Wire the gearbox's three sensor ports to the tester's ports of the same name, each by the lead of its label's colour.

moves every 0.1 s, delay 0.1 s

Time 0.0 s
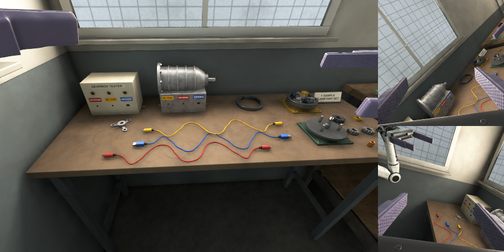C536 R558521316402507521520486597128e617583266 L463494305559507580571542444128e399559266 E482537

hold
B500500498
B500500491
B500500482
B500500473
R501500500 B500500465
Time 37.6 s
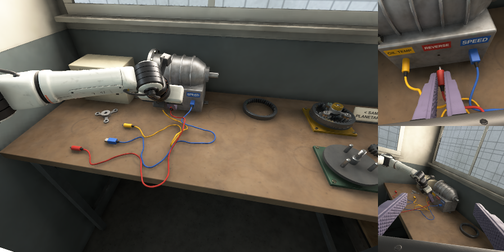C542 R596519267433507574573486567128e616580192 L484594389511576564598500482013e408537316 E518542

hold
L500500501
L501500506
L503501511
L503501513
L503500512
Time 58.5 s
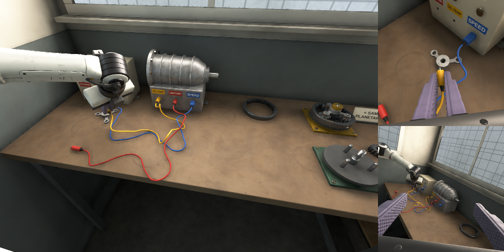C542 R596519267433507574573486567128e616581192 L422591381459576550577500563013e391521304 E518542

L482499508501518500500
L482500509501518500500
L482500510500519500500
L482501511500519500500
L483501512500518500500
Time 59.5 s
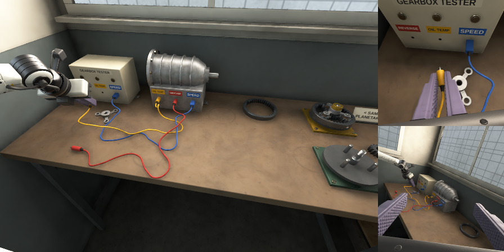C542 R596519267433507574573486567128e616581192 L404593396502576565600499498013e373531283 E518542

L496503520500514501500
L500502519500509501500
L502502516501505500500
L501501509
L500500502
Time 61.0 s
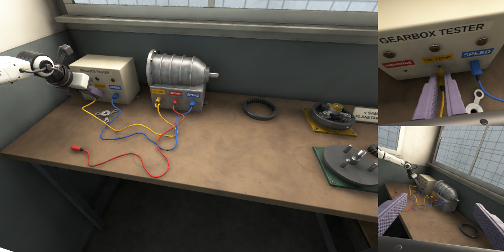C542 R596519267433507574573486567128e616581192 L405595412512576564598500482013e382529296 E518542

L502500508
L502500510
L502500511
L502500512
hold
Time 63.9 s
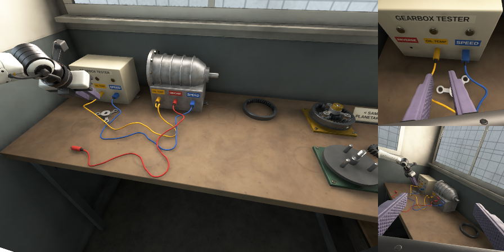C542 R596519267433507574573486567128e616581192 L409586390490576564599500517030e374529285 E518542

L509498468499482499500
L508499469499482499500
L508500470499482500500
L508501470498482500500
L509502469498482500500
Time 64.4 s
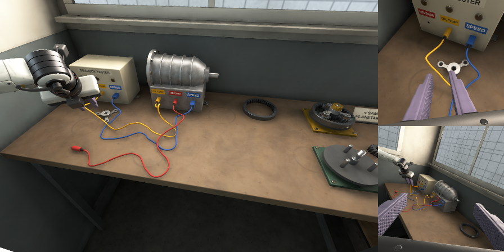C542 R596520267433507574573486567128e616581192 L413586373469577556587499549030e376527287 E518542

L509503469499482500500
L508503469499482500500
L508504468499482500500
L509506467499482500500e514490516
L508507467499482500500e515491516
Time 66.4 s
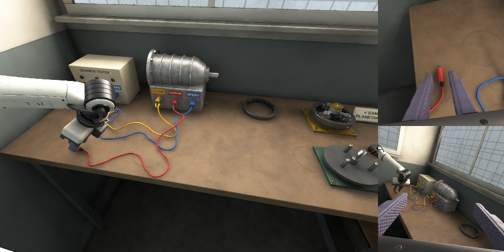C542 R596519267433507574573486567128e616581192 L408603347439578515524500597030e388526302 E518542

L495510501
L498505500
L499501500
hold
L500500500500500499470
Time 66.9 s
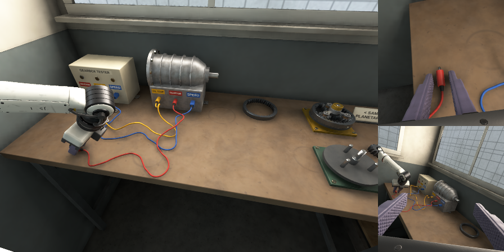C542 R596519267433507574573486567128e616581192 L407606347439578515523500597030e387527301 E518542

hold
L500500500500500500500
hold
hold
hold
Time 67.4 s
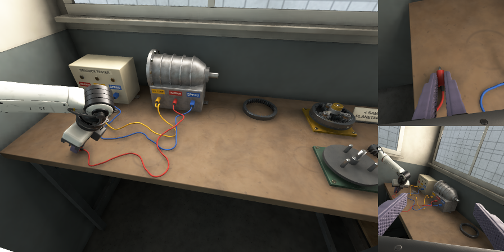C542 R596519267433507574573486567128e616581192 L407606347439578515523500597013e387527301 E518542

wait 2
L500491502500502500500
L498483504500504500500
L494478509500509500500
L491478514500514500500e485494483
L489481518500516500500
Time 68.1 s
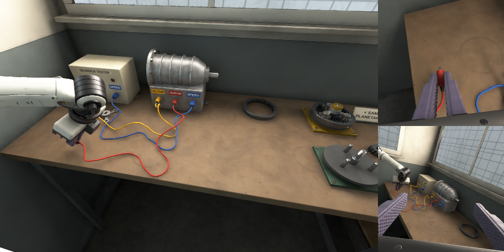C542 R596520267433507574573486567128e616581192 L404596352443578525539500592013e383525296 E518542

L488486521500517501500
L488490523500518501500
L488492523501518500500
L488494522501518500500
L489495522501518500500
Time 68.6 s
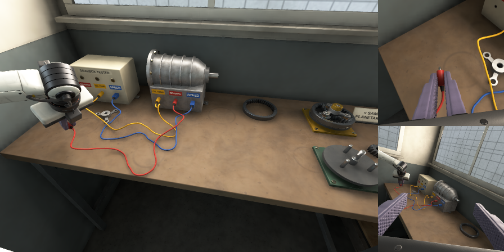C542 R596520267433507574573486567128e616581192 L397591364454578542568500574013e375529286 E518542

L490497522500518500500
L490498521500518500500
L490499521500518500500
L490500522500518500500
L491500522500518500500
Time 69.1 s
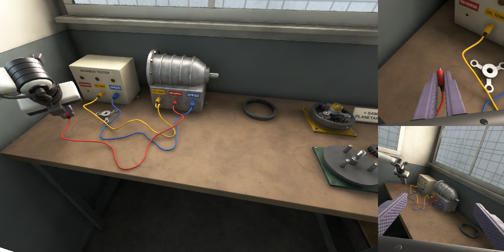C542 R596520267433507574573486567128e616581192 L392591375469578554587500549013e370533277 E518542

L491501522501518500500
L491502523501518500500
L492502524500518500500
L493503524500518500500
L493503525501518500500
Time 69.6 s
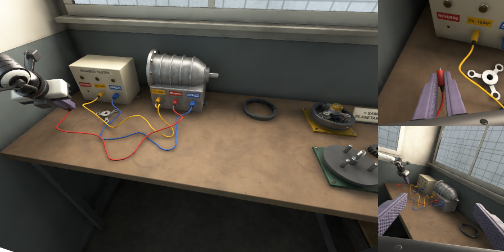C542 R596520267433507574573486567128e616581192 L387592390492578562599500514013e369534276 E518542

L494503527501518500500
L495504527500518500500
L498504527500516501500
L500504526501514501500
L501502522501509500500
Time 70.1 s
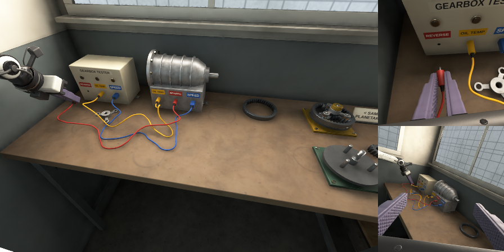C542 R596520267433507574573486567128e616581192 L385594404510578562599500484013e375530287 E518542

L502501516500504500500
L502500509
hold
hold
hold
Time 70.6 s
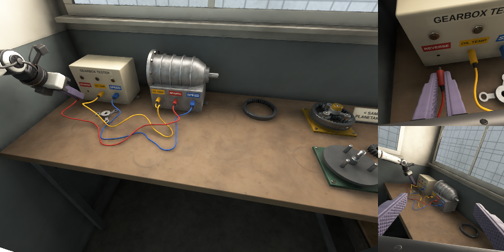C542 R596520267433507574573486567128e616581192 L386594408511578562598500482013e379530292 E518542

L501501506
L502502512
L503502513
L502501511
L501500509
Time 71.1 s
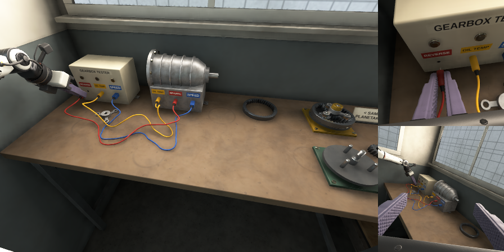C542 R596520267433507574573486567128e616581192 L387595413511578561598500482013e383530297 E518542

L501500507
L501500507
L501500507
L501499508501500500500
L502499512
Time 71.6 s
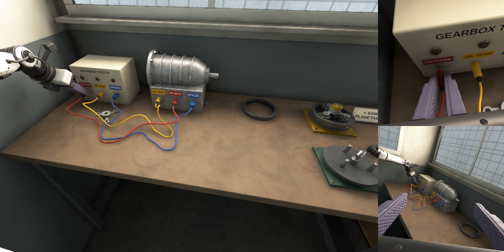C542 R596520267433507574573486567128e616581193 L387595416511578561598500482013e386531301 E518542

L502500511
L502500512
hold
hold
L501500505
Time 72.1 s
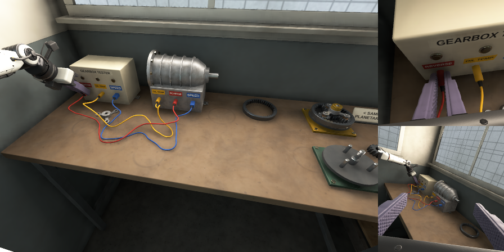C542 R596520267433507574573486567128e616581193 L388595418511579560598500482013e389531304 E518542

L501500502
L500500500
L500500498
hold
hold
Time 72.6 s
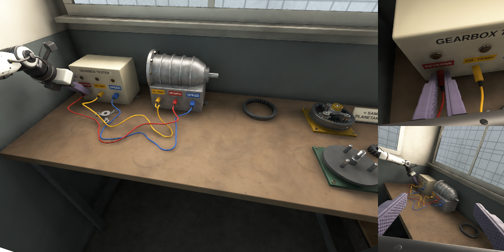C542 R596520267433507574573486567128e616581192 L388595417511578562598500482013e386531301 E518542

L500500498500500500517
hold
L500500498
hold
hold
hold
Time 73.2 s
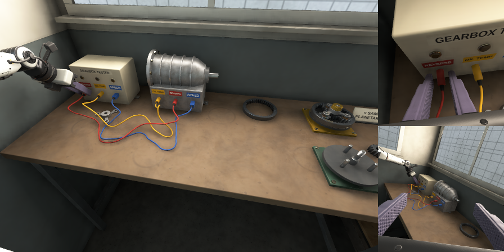C542 R596520267433507574573486567128e616581192 L388595416511577562598500482030e386531300 E518542

L500499499
L500493495
L500486489
L503479483
L507474478
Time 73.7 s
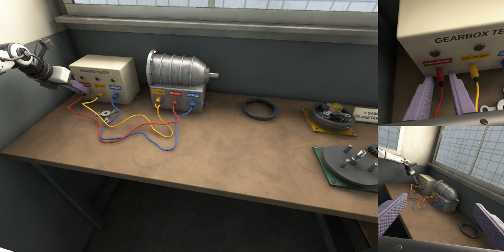C542 R596520267433507574573486567128e616581192 L388589412511577562598500483030e381529295 E518542

L513470476
L519470476
L523471477
L525472478
L524477481
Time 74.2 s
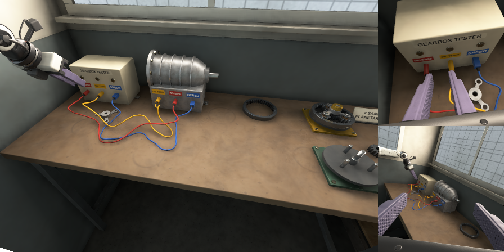C542 R596520267433507574573486567128e616581192 L400571398511577563599500483030e374528284 E518542

L521482485
L516487490499501500500e500495498
L511491493
L506495496
hold
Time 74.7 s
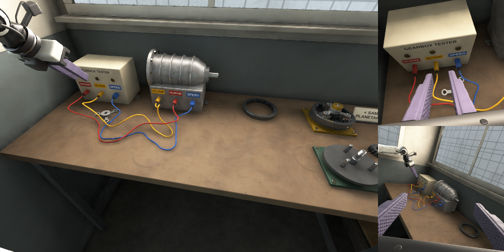C542 R596519267433507574573486567128e616581192 L406565393511578562598500482030e373526282 E518542

hold
hold
hold
hold
hold
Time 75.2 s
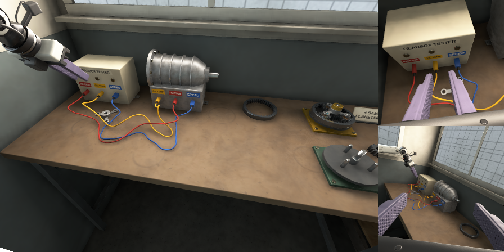C542 R596519267433507574573486567128e616581192 L406566393511578562598500482030e373526282 E518542

hold
hold
hold
hold
hold
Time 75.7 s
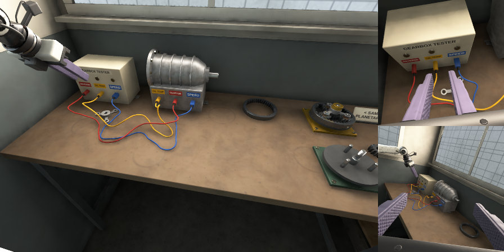C542 R596519267433507574573486567128e616581192 L406566393511578562598500482030e373526282 E518542

done
